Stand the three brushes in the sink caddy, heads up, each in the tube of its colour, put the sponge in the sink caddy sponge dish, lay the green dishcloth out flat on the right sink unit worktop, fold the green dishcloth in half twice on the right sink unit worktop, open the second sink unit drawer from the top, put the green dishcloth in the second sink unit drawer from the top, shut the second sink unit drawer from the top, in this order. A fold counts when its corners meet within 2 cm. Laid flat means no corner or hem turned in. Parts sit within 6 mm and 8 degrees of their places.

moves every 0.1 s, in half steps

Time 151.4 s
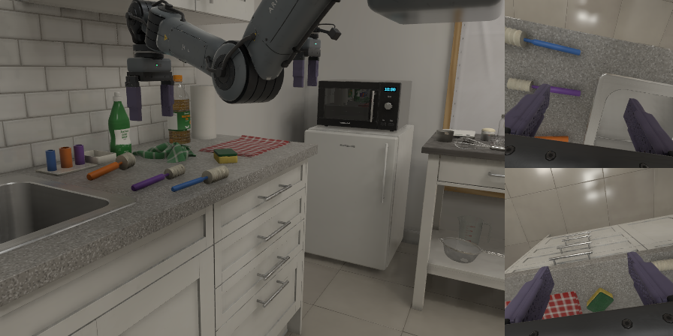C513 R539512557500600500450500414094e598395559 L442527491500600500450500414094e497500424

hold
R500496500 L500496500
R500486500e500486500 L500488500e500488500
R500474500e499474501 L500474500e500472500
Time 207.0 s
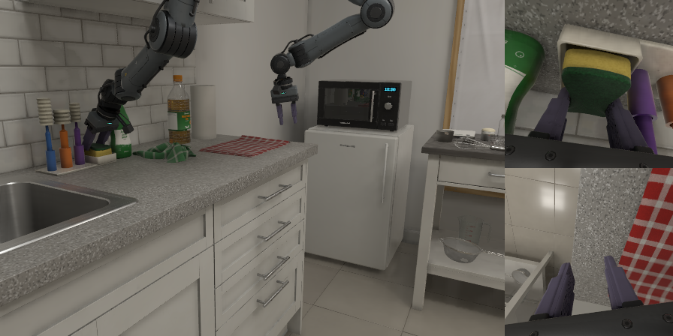C513 R536549635516598510403514519040e599454596 L370563587451582529450500413046e453480510

L500516500
L500508500
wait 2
L500500500500500500523
L500500500
hold
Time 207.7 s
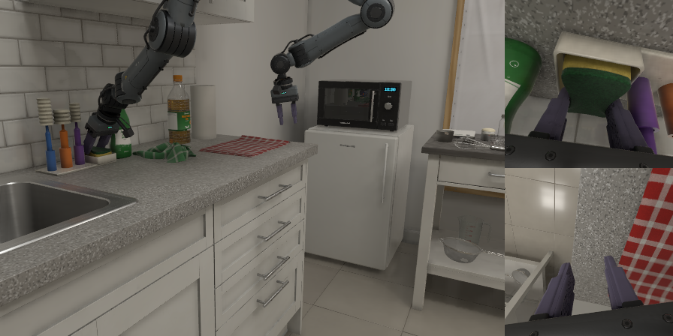C513 R536549635516598510403515519040e599454596 L370566587451582529450500413046e452479512

hold
hold
hold
hold
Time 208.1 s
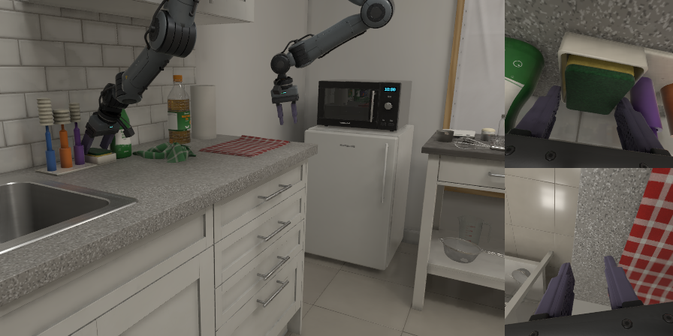C513 R536549635517598510403515519040e599454595 L371566588451582529450500414069e452479512

hold
L499498496
L506488492
R497500497 L514474486e513510465
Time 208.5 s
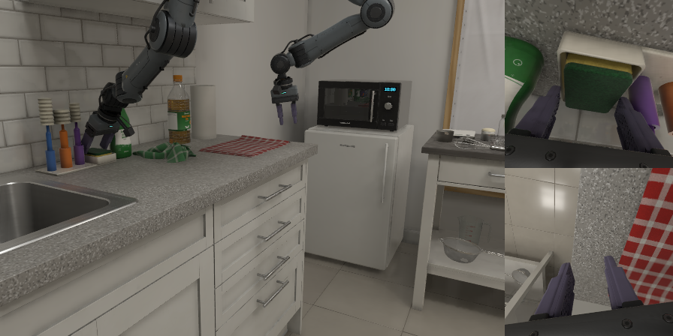C513 R536549635516598510403514519040e599454595 L371564587450582529450500413069e453480510

R485500493499500501500 L531456481
R469500488497502503500 L546440472
R444502474496504504500 L559440460499502501500
R420502463493504504500 L564450452499504501470
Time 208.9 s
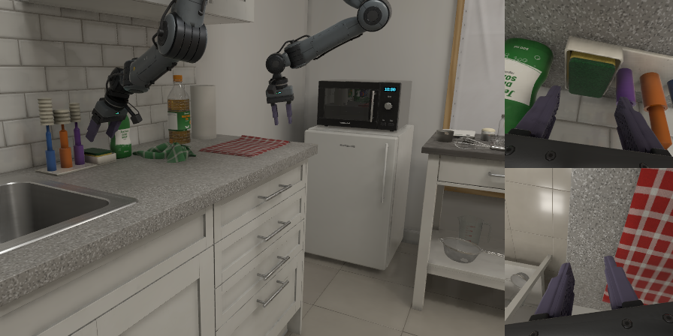C513 R529549632515599507403513520040e596458595 L381553580450582529449500414069e461483496

R407502462493506504500 L560464447499512504500
R402502459494506506500 L553478448497518508500
R403502457494506506500 L542488454497526511500
R404502459493506507500 L530490465497530511500
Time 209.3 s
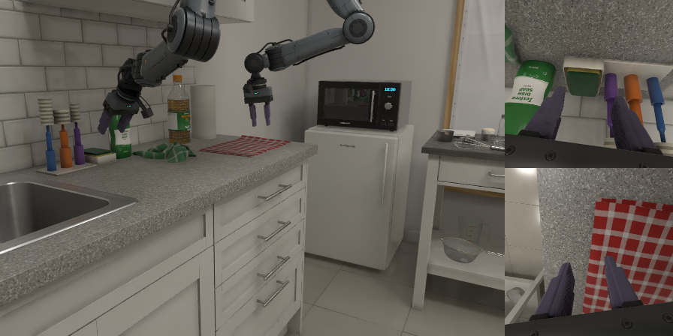C513 R505550622511599501403510524040e581471598 L393546568450579535436494423044e469481474

R402504456493504507500 L520490469496532513500
R402504456494504506500 L517492475496534513500
R403504457497504506500 L514496478496534513500
R402506456497504506500 L513496476496534510500
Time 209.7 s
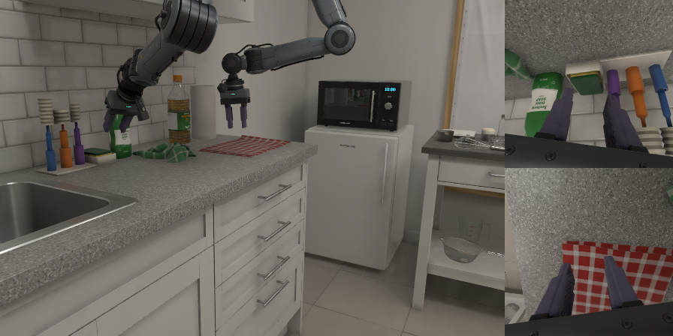C513 R486551613507600498404507526040e570477601 L397545563452576543422485440039e468477465

R403506457499504504500 L514496478493534507500
R405506456499504504500 L513494476491534506500
R406508458501502504500 L512494478491534503500e465472461
R406510455501502504500 L512496475490532501500
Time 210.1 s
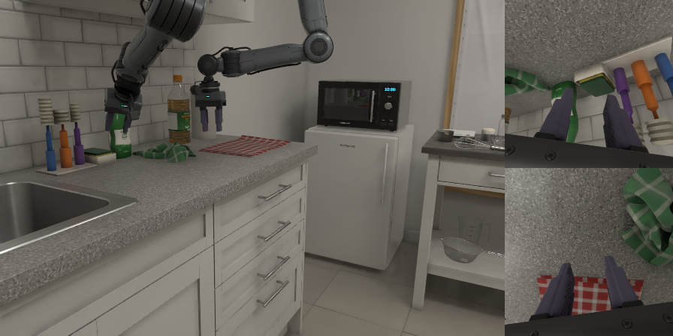C513 R462553602504600498404504529040e547484606 L400544557463578550409478466039e460470454

R405510456501502504500 L510496476489532497500
R407508456501502504500 L513498476487532496500
R409508458503502503500 L512496475486532494500
R417508461503502503500 L513496476483532491500
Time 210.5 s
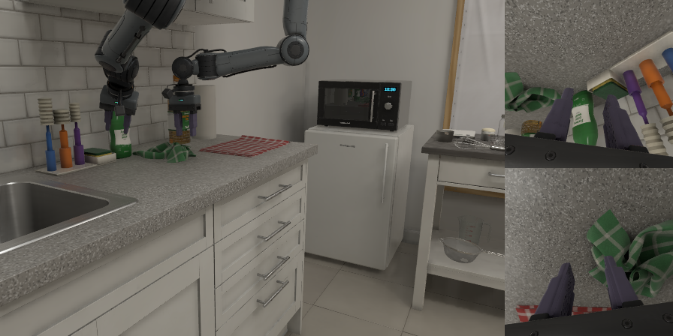C513 R444555594502600499405502531040e532485606 L403543553476583550403479488039e454466451

R438506471 L510498476483530491500
R462504481500500503500 L510500473485530490500
R483502491 L512498475483528488500
L509496478483526491500
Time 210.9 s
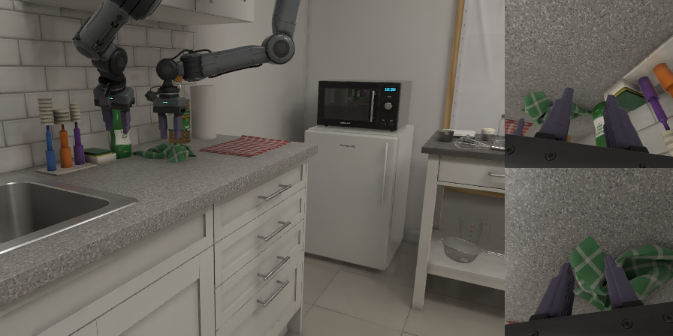C513 R434556589500600500405500531040e522484605 L405542547492590543402485513039e446463452

L507498485487520493500
L506500489493512496500
L503500494497506497500
R500500500
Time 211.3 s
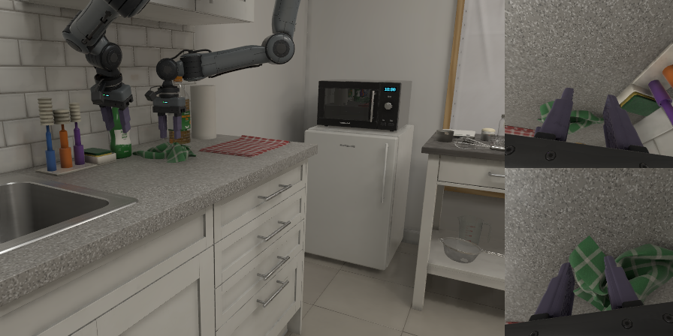C513 R434555589500600500405500531040e522484605 L406542544500593538403490524039e442462454

hold
hold
R499516499500504500500
R499534496500508500500e489498505
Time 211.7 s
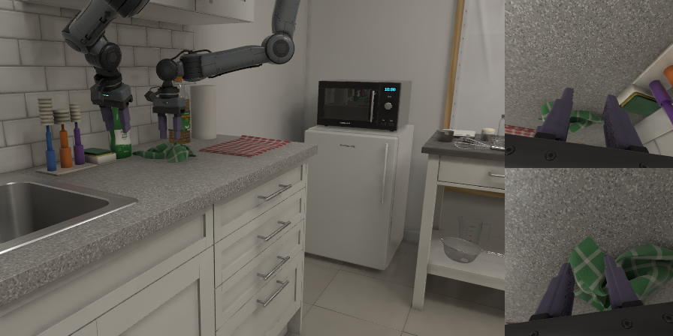C513 R434557589500600500405500532040e521484605 L406542544500593538403490524039e441462454

R497556494500512500500e483496503
R499572496501514501500
R500566494501510501500
R500550497500506500460
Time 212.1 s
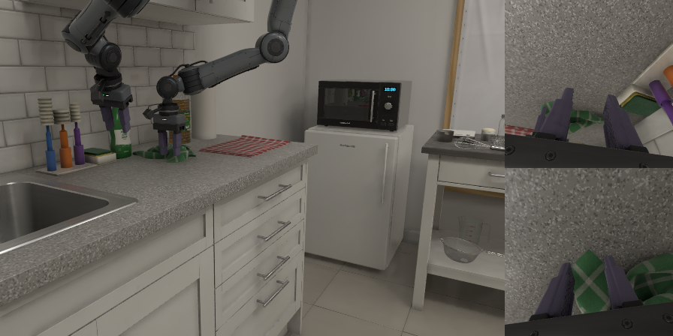C513 R434571588500600500409500540040e517483604 L406542544500593538403490524039e441462454

R497532500
R499518499
hold
L500500500
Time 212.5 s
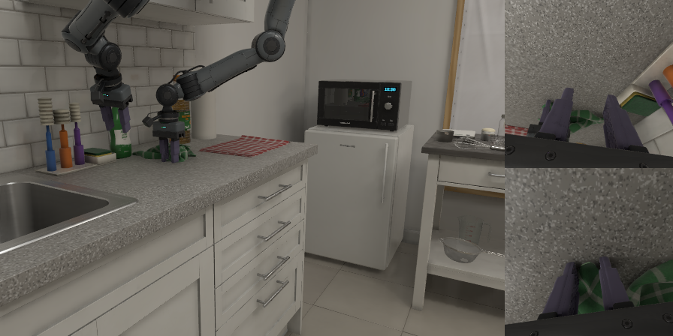C513 R433575587500600500409500542021e514482603 L406542544500593538403490524039e441462454

hold
hold
hold
hold
hold
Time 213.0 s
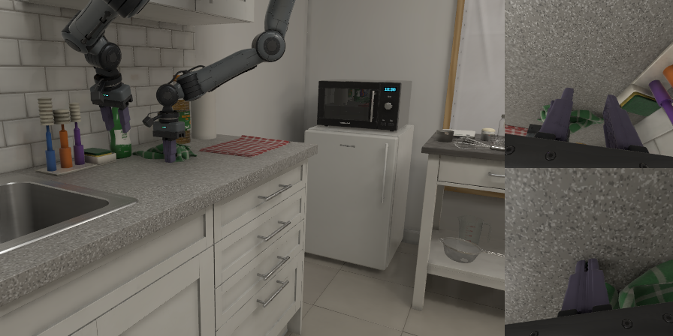C513 R433575587500600500409500542003e514482603 L406542544500593538403490524039e441462454

R503494500503496503500
R506486500504492507500
R513476499505484511500
R518470499507476513500
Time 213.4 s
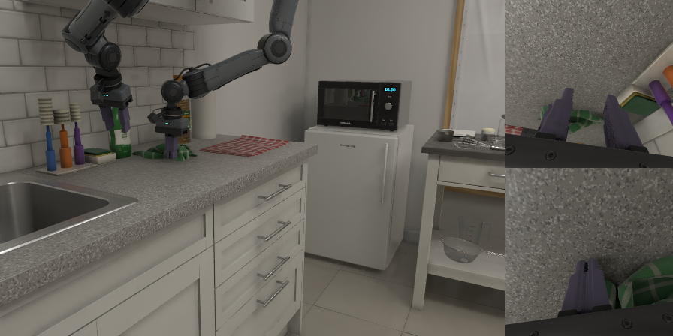C513 R435571587493600504406492533003e519483606 L406542544500593538403490524039e441462454

R525476498505470514500
R527484496504468516500 L501500501500502500500
R533492496504468516500 L506502509497506500500
R531494498504468516500 L510504516497510500500
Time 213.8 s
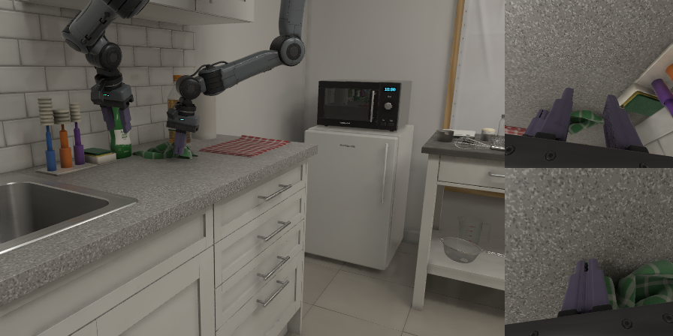C513 R442568587481598504402480509003e531484615 L407542546501593537404491527039e441462455

R533496499504468516500 L516508531496520499500
R533496496503468517500e537492553 L523512541493528496500
R531494498503468514500e532488556 L528514549493532496500
R531494498503466514500 L529516550492534497500
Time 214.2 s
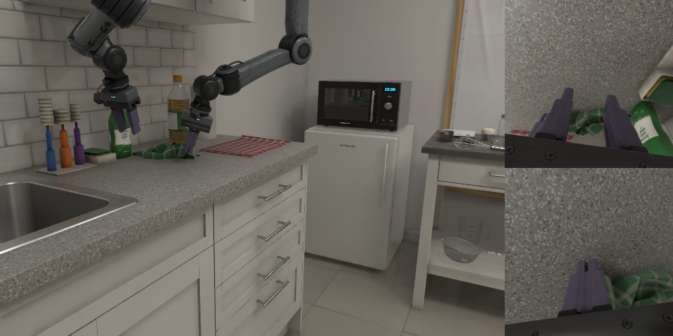C513 R449567586469595500406469484003e539483626 L412545555511594531412495547039e436465465

R533496493503466514500 L530516551490534498500
R537496495505466514500 L530514554489534500500
R537494495507468513500 L530516554489534503500
R538494494508468511500 L530516557490532507500
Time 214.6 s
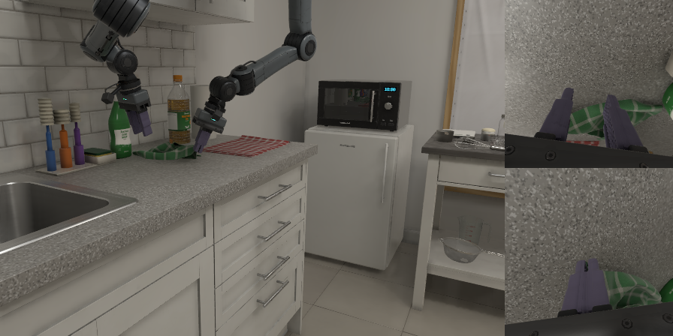C513 R457565585460591495417461460003e544479637 L419549567517597520428498569039e431468482

R544494491508466509500 L529516556490530507500
R551494489511466506500 L527516551490528507500
R553494488515468504500e504486530 L519512540493522507500
R554494484518470502500e498490524 L512506524494514506500
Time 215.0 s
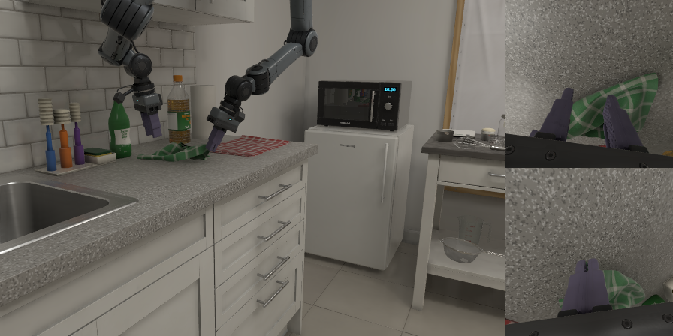C513 R468564582457590494432463436003e547476644 L424552577514598511442500581039e430469498

R555494482520474497500e494496511 L504502510497506503500
R558494483526476495500
R558494480528478492500
R557494478530482491500
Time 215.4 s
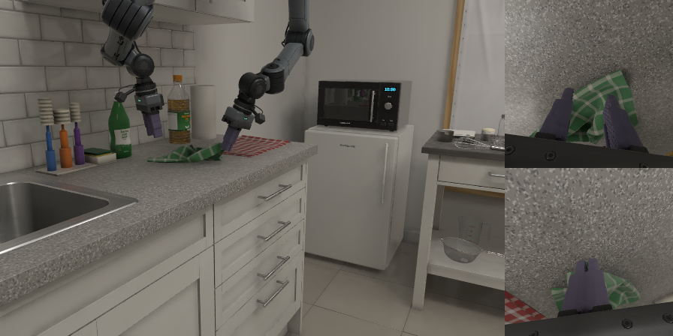C513 R481562578462592504444480420003e545476645 L424552578514599510443500582039e430469500

R555494482528484489500
R551494484527486491500e437516469
R538496488521488493500e438512471
R523498492514492495500
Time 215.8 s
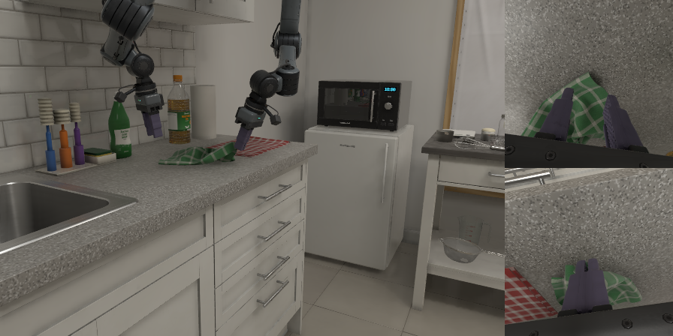C513 R491561575466593516452497412002e533479639 L424552578514599510443500582039e430469500

R511500497507498496500
R504500499
hold
hold
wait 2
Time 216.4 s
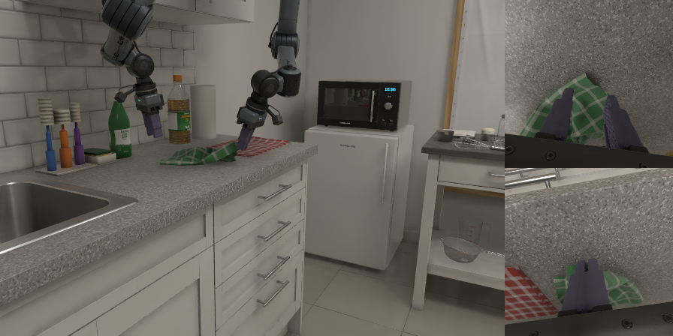C513 R492561575467593518452500412002e531479638 L424552578514599510443500582039e430469500

L504508504500496500494
L511518509499488501500
L524530516499478504500
R500500500 L532540522499472504500
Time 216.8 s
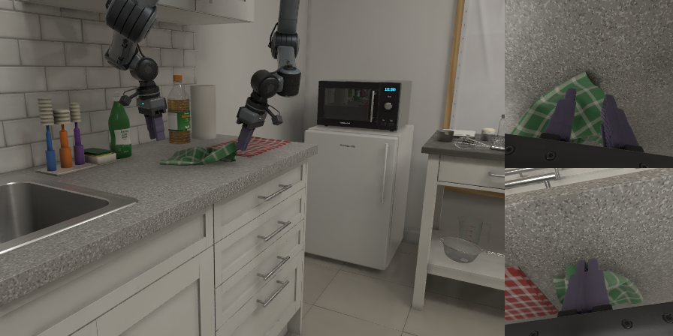C513 R492561575467593518452500412002e531479638 L428557580511599510434500575033e434472502

L535546525499468504500
L535548525497466506500
L535550522497466506500
L532548522500470506500
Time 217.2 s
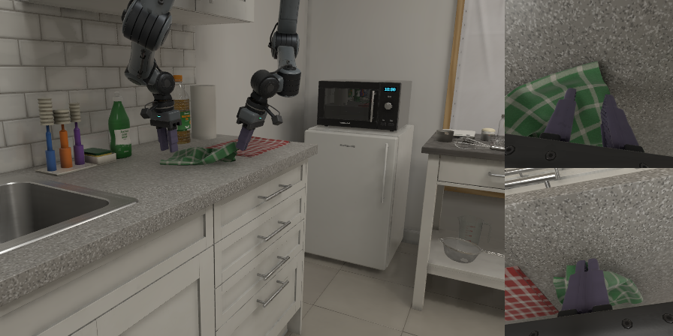C513 R492561575467593518452500412002e531479638 L435567585506599510419499558033e440475504

L522544514500478506500
L514536509500486503466
L507526504500492500500
L503516503
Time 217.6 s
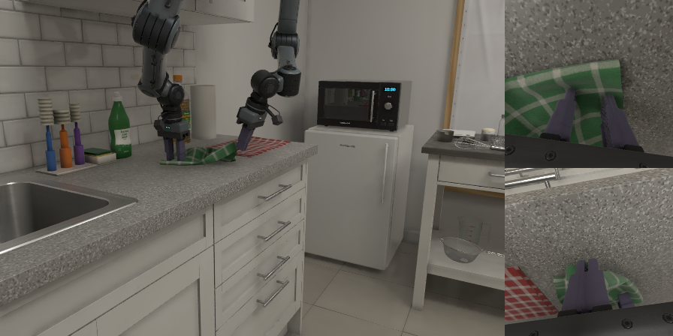C513 R492561575467593518452500412002e531479638 L438575587503599510412498547033e444477507

hold
hold
hold
hold
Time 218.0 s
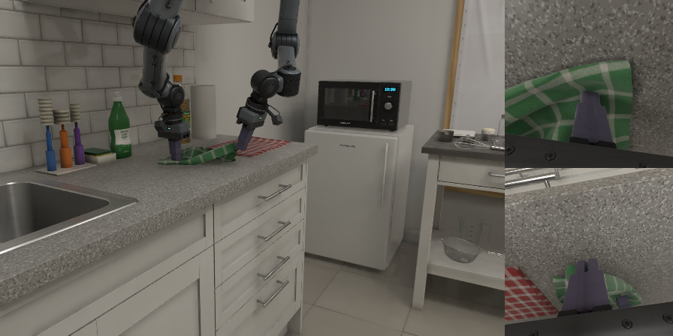C513 R492561575467593518452500412002e531479638 L439575588503599510412498547000e444477508

hold
hold
L499498496501500501538
L497490497501502501500
L496480501500508503500
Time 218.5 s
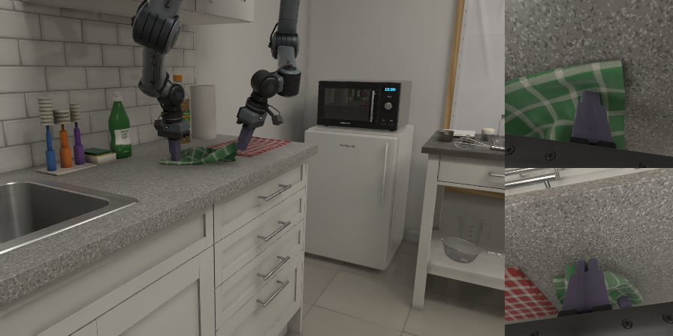C513 R492561574467593517452500412002e531479638 L438574587502599511413497548000e444477507

L491476508500516503500
L487488510500522503500
L486502508500524503500
L491514508501518501500
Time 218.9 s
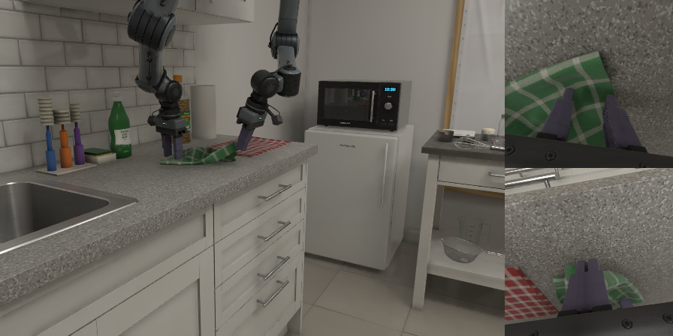C513 R492561575467593518452500412002e531479638 L436572589502599510421495562038e441475509

L494522506501512501500
L497518503
L499512501
L500508497
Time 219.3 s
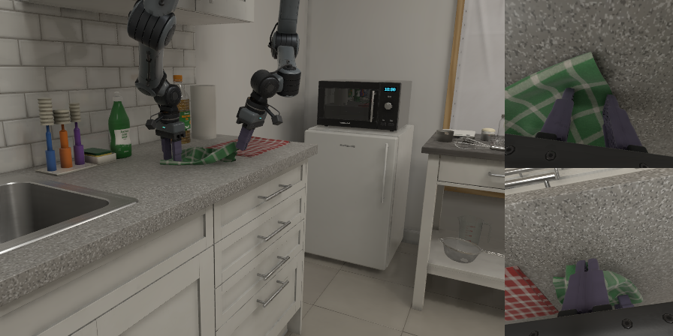C513 R492561575467593518452500412002e531479638 L435575590502599510424495565038e440475511

L500508497500500500462
hold
hold
hold
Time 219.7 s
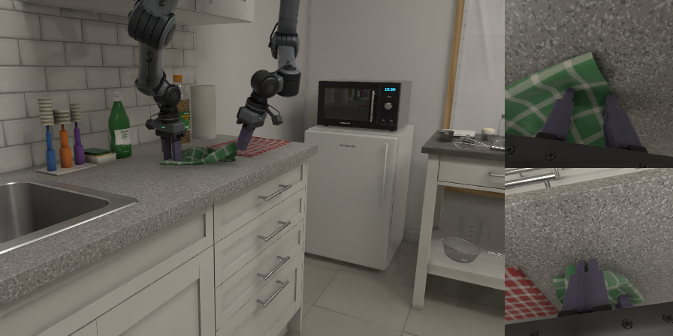C513 R492561575467593518452500412002e531479638 L435575590502599510424495565037e440475512

hold
hold
hold
hold
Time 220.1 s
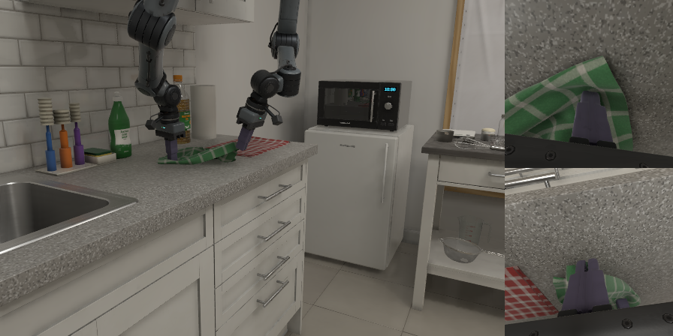C513 R492561575467593518452500412002e531479638 L435575590502599510424495565000e440475511

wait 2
L501500499500500500538
L500494497499504499500
L500486500497506497500
L497480503496508496500
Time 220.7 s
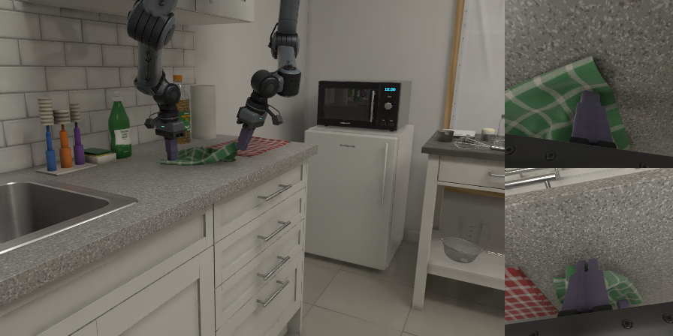C513 R492561575467593518452500412002e531479638 L435574589503600509426496567000e440474512

L494488506496506496500
L494502506497504497500
L497514503
L500518500
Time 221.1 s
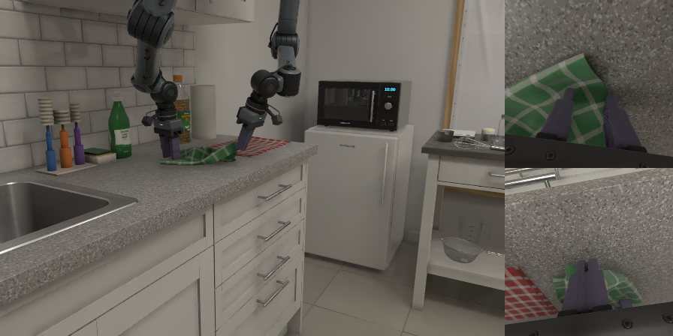C513 R492561575467593518452500412002e531479638 L434573590506600507428499569038e439473515

L500514500
L500510500
hold
hold
L499506499500500500490
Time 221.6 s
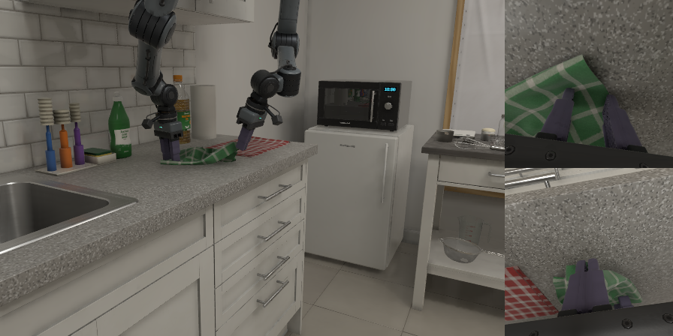C513 R492561575467593518452500412002e531479638 L434575591506600507428500569038e440473516

L499506499500500500490
L500506497500500500490
L500506497500500500490
L503506497500500500490
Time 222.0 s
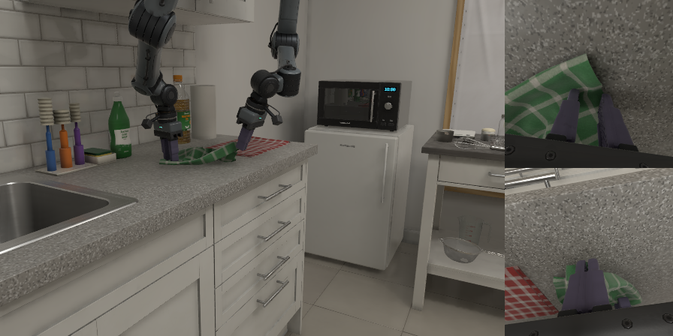C513 R492561575467593518452500412002e531479638 L434575591506600507428499570020e440473517

L501506499500500500490
L501506496500500500491
L501506496500500500492
L501506496500500500495
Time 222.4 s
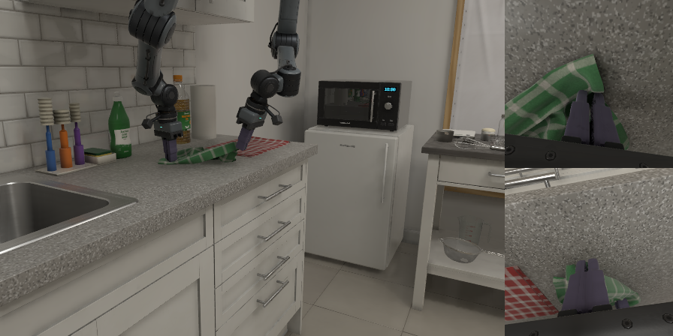C513 R492561575467593518452500412002e531479638 L434575591505600507428499570002e440473516

hold
hold
hold
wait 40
L500500494500496500500
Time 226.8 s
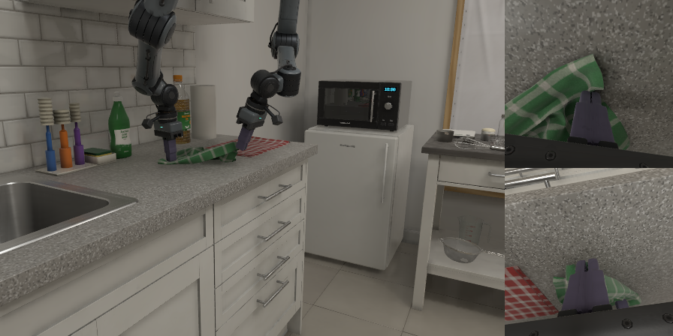C513 R492561575467593518452500412002e531479638 L434575591505600507428499570000e440473516

L500494494499494501500
L499482493496494504500
L499470490491494506500
L499466482487494504500
